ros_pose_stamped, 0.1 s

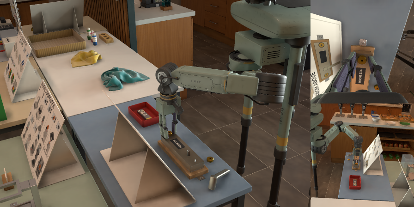R 581 62 869, 0 0 -100, -97 -24 0, 33. Base. Camera 951 1171 1621, -24 -85 -47, -95 29 -4
pose: {position: {x: 0.5814, y: 0.0616, z: 0.8685}, orientation: {x: -0.787, y: 0.617, z: 0.001, w: 0.001}}
gripper: {position: 0.0330}
base: {forward: 0.0000, left: 0.0000, turn_left: 0.000}

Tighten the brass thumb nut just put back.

pose: {position: {x: 0.5812, y: 0.0611, z: 0.8682}, orientation: {x: -0.789, y: 0.615, z: 0.001, w: 0.001}}
